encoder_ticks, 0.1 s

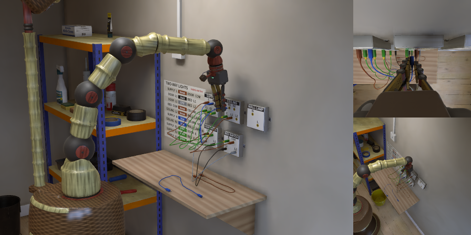R joints 32 13 18 67 3 72 -14, 605 -348 378, 19 -7 -98, -32 -95 0, 10. Torso joints 198. Base. Camera -1266 -1382 854, 80 55 -24, 57 -82 0
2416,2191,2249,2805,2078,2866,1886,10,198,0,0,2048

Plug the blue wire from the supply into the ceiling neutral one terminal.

2412,2200,2245,2794,2075,2872,1902,0,198,0,0,2048
